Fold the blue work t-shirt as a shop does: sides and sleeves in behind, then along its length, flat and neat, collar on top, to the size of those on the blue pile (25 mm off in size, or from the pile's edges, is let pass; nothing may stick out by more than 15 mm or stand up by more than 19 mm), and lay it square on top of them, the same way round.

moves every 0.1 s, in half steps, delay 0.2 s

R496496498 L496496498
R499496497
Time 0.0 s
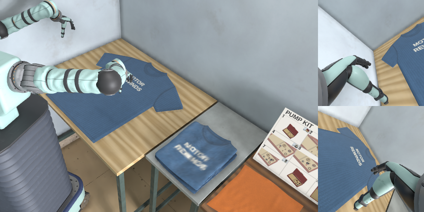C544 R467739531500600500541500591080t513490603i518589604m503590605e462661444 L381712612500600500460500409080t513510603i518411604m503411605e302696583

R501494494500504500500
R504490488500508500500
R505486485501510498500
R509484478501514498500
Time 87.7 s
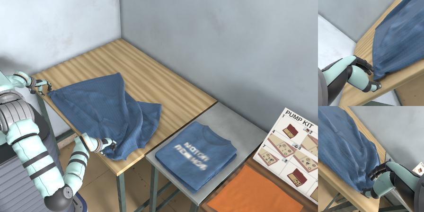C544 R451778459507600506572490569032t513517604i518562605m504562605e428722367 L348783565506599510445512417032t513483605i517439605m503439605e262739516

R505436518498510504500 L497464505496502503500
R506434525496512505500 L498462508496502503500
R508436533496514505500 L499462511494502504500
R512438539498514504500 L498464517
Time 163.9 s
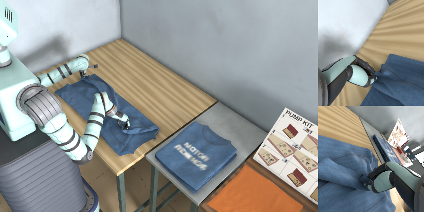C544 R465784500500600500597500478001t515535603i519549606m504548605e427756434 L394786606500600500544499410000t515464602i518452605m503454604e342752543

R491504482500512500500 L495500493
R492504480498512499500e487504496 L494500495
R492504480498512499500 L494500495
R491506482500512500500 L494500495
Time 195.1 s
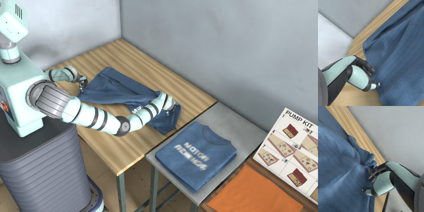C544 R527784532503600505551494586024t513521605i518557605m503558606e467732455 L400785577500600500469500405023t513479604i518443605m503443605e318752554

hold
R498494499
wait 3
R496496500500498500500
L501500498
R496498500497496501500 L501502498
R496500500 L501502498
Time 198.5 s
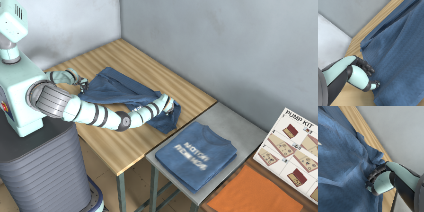C544 R526790533500600500544500590003t514535601i517549603m503553603e467730461 L401790577500600500469500405023t513478604i518443606m503443605e318752554

Rt499497502 Lt501486496i499508497
Rt499497501 Lt501487496i500508498m500505499
Rt499496501i500502501m500500501 Lt501489497i500507498m500504499
Rt499494501i500504501m500501501 Lt500495499
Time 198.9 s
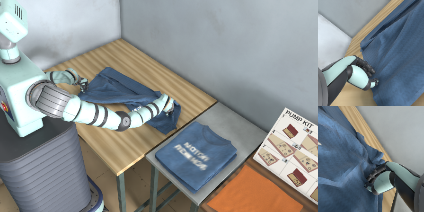C544 R526790533500600500544500590005t514533603i517549604m503552604e467730461 L401790577500600500469500405009t513470602i518448604m503447604e318752554

Rt499493501i500505501m500502501 L499500497t500500501i500501501
Rt500493501 Lt500504502i500499501m500501501
Rt500494501i500504501m500502500 Lt500505502i500499501m500500501
Rt500495501i501504501m500502500 L500500500t499505502i500498501
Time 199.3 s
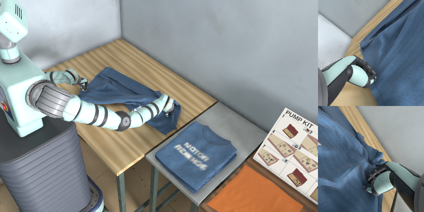C544 R526790533500600500544500590012t513528604i517552605m503553605e467730461 L401790577500600500469500405000t514463601i518453603m503450603e318752554

Rt500496501 Lt499505502
Rm500502501 Lt499505502i500497501
Ri500503501 L498502499
Rt500501501i500500501m500499501 Li500497501
Rt501507498i500496499m500498499 L498500499t500505501i500496501m500499501
R498498499t501515495i499491497m500495498 Lt499506501i500495501m500497501
Rt501517495i499490497m500494498 Lt499507501
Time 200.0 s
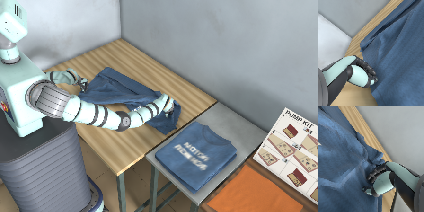C544 R526790532500600500544500590018t513524605i518554605m503555605e467730461 L401790577500600500469500405002t513466603i517453604m503451604e318752555

Rt501513496 Lt499506502i500497502m500498501
Rt501511496i500493497m500496499 Lm500498501
R498498499t501510496i500492497 Li500497501
Rt501506498i500495498m500498500 Lt500498499i500500499m500501500
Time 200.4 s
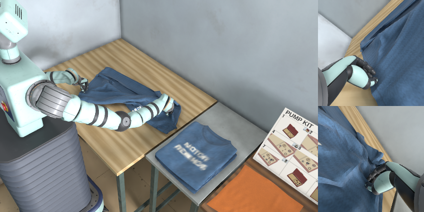C544 R526790533500600500544500590001t513535602i517548604m503550604e467730461 L401790577500600500469500405006t513469603i517450604m503450604e318752554

Rt500503499i500496499m500499500 Lt500495499i500502499m500502500
Rt500501500i500498499m500500501 Lt500497499i500501500
R498500499t500499501i500499500 Lt500499500
Rt500498501m500501500 Lt500502501i500499501m500499501
Rt499498501i500500501
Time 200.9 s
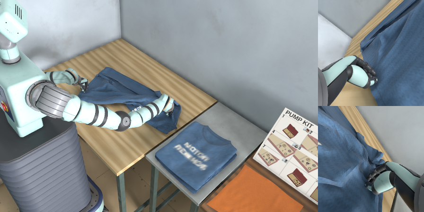C544 R526790533500600500544500590002t513533603i518548604m503549604e467730461 L401790577500600500469500405003t513467603i517451605m503451605e318752554

Rt499497501m500501501
Rm500501501
Ri500501501 Lt500502500
R498498499m500499501 L498500499t500503501
Rt500502500i500499500m500499500 Lt500498500i500502500m500501500
R496500498t500507498i500495498m500498499 Lt501493498i500505498m500502499
Rt501509498i500494498m500497499 L498502499t501489496i500507497m500504498
Rt501509497 Lt501488495i500508497m500504498
Rt501513495i499491496m500496498 Lt501488495i500508497m500505499
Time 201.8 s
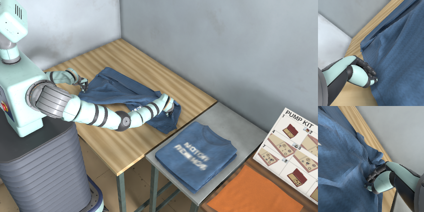C544 R526790533500600500544500590001t513533604i518547605m503548605e467730461 L401790577500600500469500405000t513465603i517454604m503452604e318752554

R498500499t501512495m500496498 Lt502489495m500503499
Rt501510496i499492497
Rt501509497i500493498m500497500 Lt502491496
Rm501498499 Lt502493498i499506498
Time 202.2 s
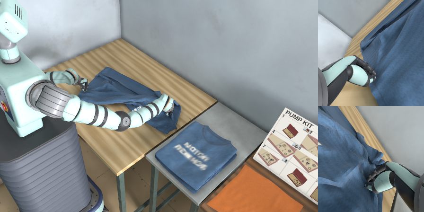C544 R526790533500600500544500590000t513534604i517547605m503547605e467730461 L400790577500600500469500405000t512460601i518456604m503455603e318752554

L499502497t502494498m500501500
Rt501508497i500494498 Lt502495498i499505498
R498498499t501509497i500493497 Lt502493497i499506498m501502500
Rt501515494i499489496m500495499 L500500500t503489495i499509496m501504499
R498500499t502518493i499488495m500494498
Rt502518492 L498502499t503488495i499509496
Ri499487494
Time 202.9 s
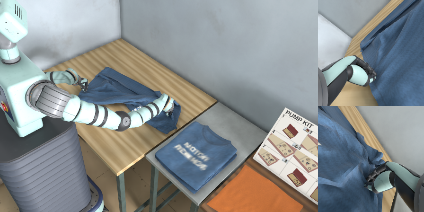C544 R526790533500600500544500590000t513534604i518546605m504546605e467730461 L401790577500600500469500405000t512460602i518456604m504456604e318752554

Rt502519492 Li499509496
hold
Li499510496m500504498
hold
R498498499m500494497
hold
Lt503488495
Lt503488494
R496496498 L497500496
R497492496 L497496496
R496486494500502500500 L495492496498502499500
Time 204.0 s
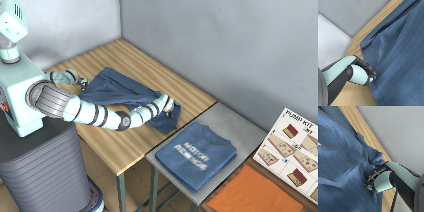C544 R526790533500600500544500590000t514534604i518546605m504546605e467730460 L400790577500600500469500405000t512459602i519457604m504456604e318752554

R495480493502504501500 L491488496498504499500
R494474490500504500500 L487482494500504500500
R494472490501504498500 L488482492500504500500
R494484495
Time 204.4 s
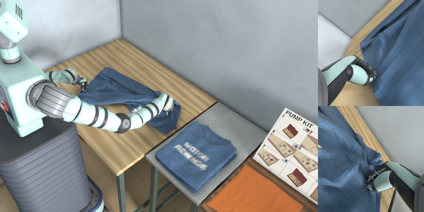C544 R525787532500600500546500589000t514535604i518546605m504545604e467731457 L399788577500600500467500405000t512459601i519457604m504456604e316752554

L498496499
hold
R498496499 Lt503489495
Lt502498498i499503498m500498500
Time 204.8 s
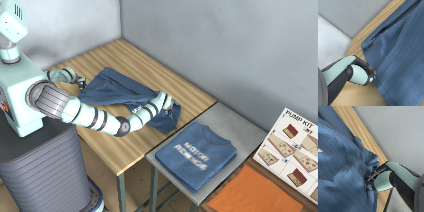C544 R525784531501600500547500588000t514535604i518546605m504544604e467732455 L398787576500600500466500406000t512459601i519457604m504456604e316752554

R497492496 Lt500514502i499491501m499490501
R495488496500502500500 L499496497t500524502i500483501m499486501
R494484495 L501494498500498500500t500523502i500483501m500484501
R495482493500504500500 L502494496t500516501i500488501m500489501
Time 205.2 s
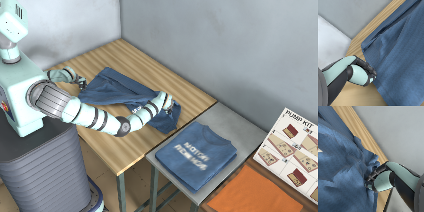C544 R525784531500600500547500588000t514535604i518546605m504544604e467732455 L398787576500600500466500406000t512461602i519455604m504454604e316752554

R495480491500504500500 L502494496500498500500
R495478493500504500500 L501494498i499498500
R492478494 L501494498502498501500t501500501i499500500
R493482492500502500500 L501494498
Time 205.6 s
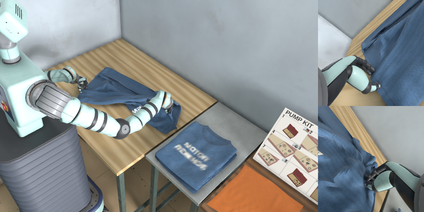C544 R524780529501600500549500587000t514535604i518546605m504544604e467733451 L399786575500600499467500405033t512484604i519438606m503438605e317752553

R495484493 L501494498500498500500
R497486496499502502500 L499494497
R498490499 L499496497
R498494499
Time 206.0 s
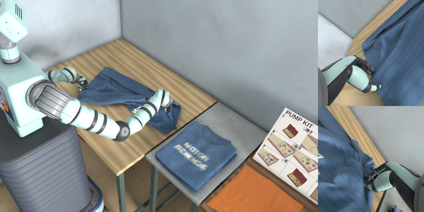C544 R523777528501600500551500586000t514535604i518546605m504544604e467734449 L400785575500600500469500405033t513484605i518438606m503438605e318753552

hold
R496496498
hold
hold
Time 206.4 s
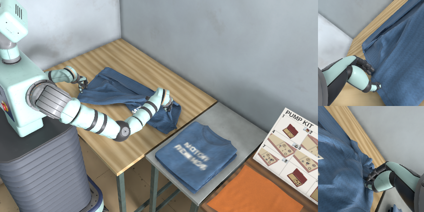C544 R523776528500600500551500586000t514535604i518546605m504544604e467733449 L400785575500600500469500405033t513483605i518438606m503438605e318753552

hold
L497500496
L499502493503500499500
L500504491
L497506492503498499500
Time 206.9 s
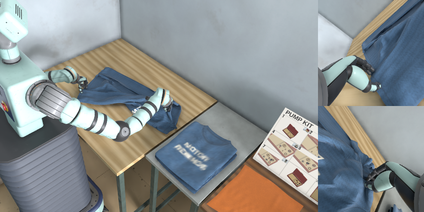C544 R523776528500600500551500586000t514535604i518546605m504544604e467733449 L400786575500600500469500405033t513483605i518438606m503438605e318753552

L497508492504498497500
L498508495504500497500
L499508497
L498508499
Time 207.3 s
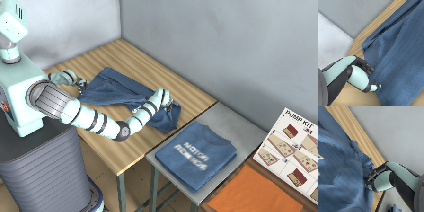C544 R523776528500600500551500586000t514535604i518546605m504544604e467733449 L400788573501600503470503405033t513483605i518438606m503438605e317753551

L498508499
L498506499
hold
hold
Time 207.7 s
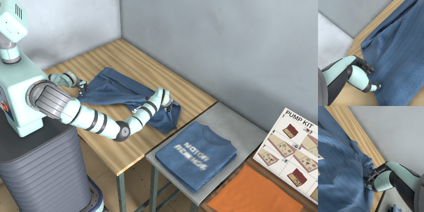C544 R523776528500600500551500586000t514535604i518546605m504544604e467733449 L400790573501600503469504405033t513483605i518438606m503438605e317753551

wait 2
Lm500501500
hold
Li500501499
Lt500497499i500503499
Lt500492499i500506499m500502500
Lt501486497i500509499m500504499
L498502499t501484496i500509498m500505498
Lt502484496i500510498m500506499
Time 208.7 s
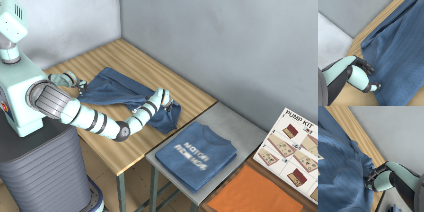C544 R523776528500600500551500586000t514535604i518546605m504544604e467733449 L400790573501600503469503405029t513482604i518441605m503439605e317753551

Lt501492498i500506499
L497500501t500500501i500501500m500502500
Lt499503501m500501500
L498502499t499504502i500499501
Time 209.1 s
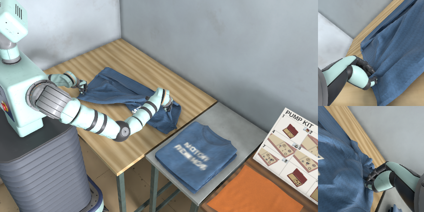C544 R523776528500600500551500586000t514535604i518546605m504544604e467733449 L400790573501600503469504405007t514467601i518450604m503445604e317753551

Lt499505502i500498501m500500501
Lt499505502
hold
Lt499505502i500498501
Lt499506501i500497501
Lt499508502i500495501m500498501
Li500495501
Lt499509502i500495501
L496502498t499509502i500495501
Li500497500m500500501
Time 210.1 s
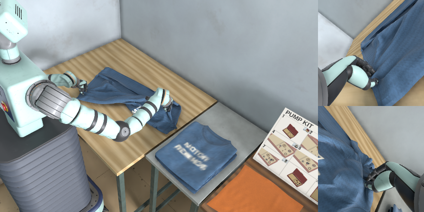C544 R523776528500600500551500586000t514535604i518546605m504544604e467733449 L400790573501600503470504405015t513473604i518445605m503444605e317753551

Li500498500m500501500
Lt500501500i500501500
Lt501493498i500506499m500503499
L498502499t501486495i500510497m500505498
Lt502483494i500512496m500506497
Lt501486495m500505498
